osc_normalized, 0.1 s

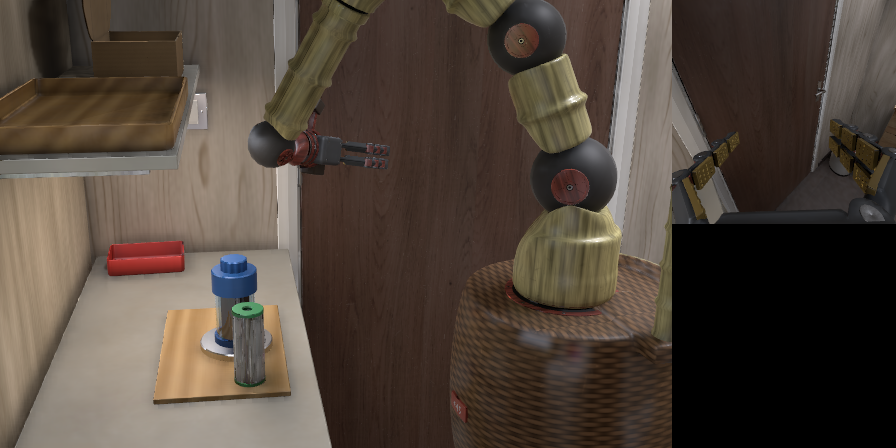R 254 -462 305, -73 -64 -25, -67 74 3, 132. Base. Camera 674 1076 676, -23 -92 -31, -97 24 0

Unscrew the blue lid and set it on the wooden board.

[0.035, 0.025, -0.011, -0.061, -0.129, -0.014, -0.39, 0.000, 0.000, 0.000]
